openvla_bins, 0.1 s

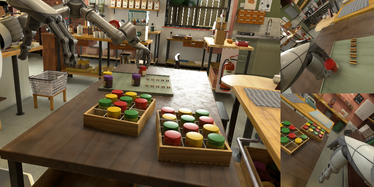R -219 -87 565, -7 95 32, 98 13 -17, 104, tips 9 -10 133, 25 112 135, 6 113 135, -11 113 131. L 14 -162 1419, -7 95 31, -81 13 -58, 37, tips 14 -23 134, 25 -77 136, 6 -76 135, -11 -43 68. Base. Camera 365, 6 -95 -32

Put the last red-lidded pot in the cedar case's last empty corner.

128 128 128 128 128 128 255 128 128 128 128 128 128 128 128 128 128 128 128 128 118 123 129 131 129 55 128 128 128 128 128 128 128 128 128 128 128 128 128 128 128
